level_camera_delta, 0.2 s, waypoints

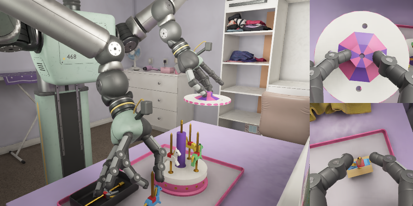R -9 249 408, 40 73 -56, -75 -8 -65, 21, tips 0 -20 145, 23 102 130, 0 19 147, -23 102 129. L 169 130 730, 50 81 -30, -58 5 -81, 26, tips 0 24 145, 23 -89 140, 0 -20 146, -23 -77 145. Camera 373, 0 23 97, 100 0 0

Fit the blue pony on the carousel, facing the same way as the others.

R501500499511494511501t500500500i500500500m500500500r500500500 L500500500500500500485t500489497i500500500m500515495r500500500
